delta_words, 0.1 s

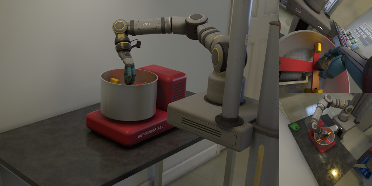R -26 500 1599, 0 100 -1, 27 -1 -96, 36, tips 6 16 104, 22 64 105, 4 63 105. Base. Camera 731, 1 33 94, 100 -4 0

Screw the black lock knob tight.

R up 3 ccw 34 open 16t504489500i499511500m501511500 B500500500
